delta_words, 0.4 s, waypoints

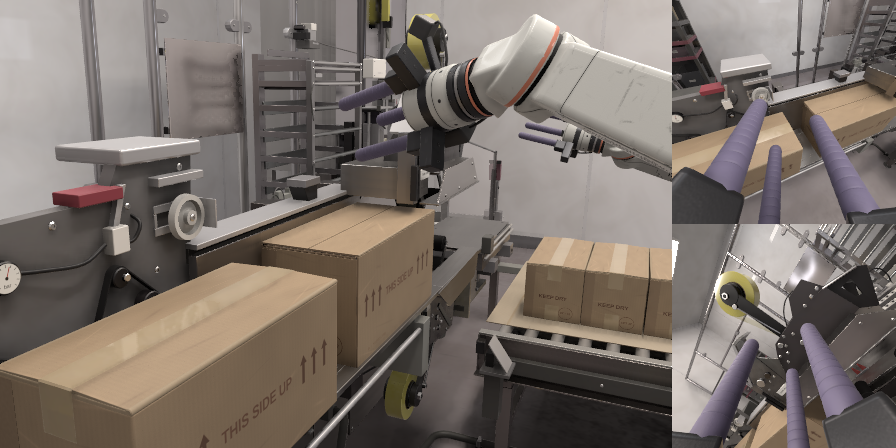R 490 106 1577, -88 -20 44, 41 18 90, 59. L 37 56 790, -65 28 71, 69 -18 70, 60. Camera 513, 0 23 97, 100 0 0

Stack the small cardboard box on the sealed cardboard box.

R left 4 down 6 near 7 tipnear 1 cw 2 L left 4 down 10 away 11 ccw 1 tipright 3
